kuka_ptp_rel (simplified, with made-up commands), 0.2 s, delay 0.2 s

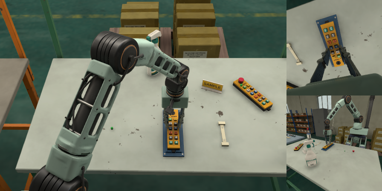R joints 27 46 -9 94 10 41 -42, 473 -299 62, 0 0 -100, 0 100 0, 36. Torso joints 322. Base. Camera -329 -241 1085, 68 5 -73, 4 -100 -3

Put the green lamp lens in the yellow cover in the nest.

PTP_REL {A1 -5.91, A2 -0.19, A3 -1.44, A4 -0.52, A5 -2.30, A6 4.57, A7 5.72}
GRIP(26.5)
